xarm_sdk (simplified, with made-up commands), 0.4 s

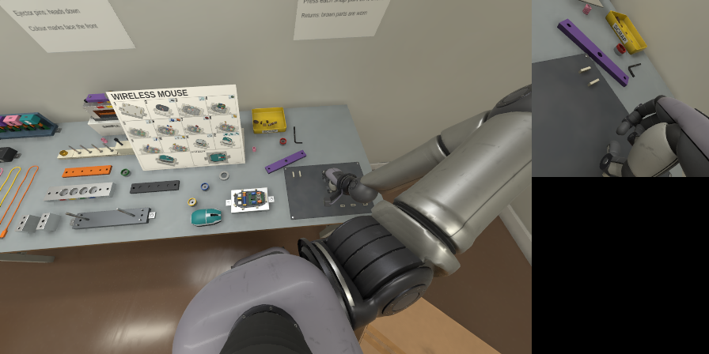R 301 -327 49, 0 1 -100, 99 -12 0, 4, tips 15 27 90, 15 52 92, 6 36 62, -8 34 55. Base. Head -20 64. Camera 109 -23 685, 42 -15 -90, -34 -94 0
arm.set_servo_cartesian([300.6, -326.6, 49.0, 179.9, -0.3, 82.8])
arm.set_gripper_position(42)
arm.move_thumb(14.9, 27.5, 90.4)
arm.move_index(14.9, 51.8, 91.5)
arm.move_middle(5.5, 36.3, 61.9)
arm.move_ring(-8.3, 33.7, 55.0)
base.move(0.0, 0.0, 0.0)
head.move(-19.8, 63.5)

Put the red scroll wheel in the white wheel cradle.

arm.set_servo_cartesian([289.2, -367.8, 41.0, 179.9, 0.0, 76.2])
arm.move_thumb(14.6, 26.9, 90.4)
arm.move_index(14.8, 51.7, 91.7)
arm.move_middle(5.5, 36.3, 62.1)
arm.move_ring(-8.3, 33.7, 55.1)
base.move(0.1, 0.0, 0.0)
